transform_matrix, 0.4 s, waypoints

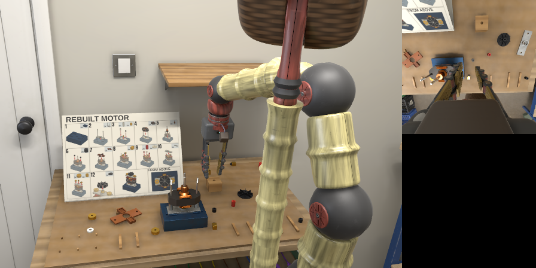R 529 0 179, 11 -1 -99, -20 -98 -1, 33. Base. Camera -439 520 766, 83 -40 -39, -42 -91 5
matrix: 0.973 -0.202 0.112 0.529 -0.202 -0.979 -0.013 0.000 0.113 -0.010 -0.994 0.179; gripper: 0.033
base: 0.000 0.000 0.000

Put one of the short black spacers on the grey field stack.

matrix: 0.979 -0.205 0.002 0.532 -0.205 -0.979 -0.002 -0.019 0.002 0.001 -1.000 0.063
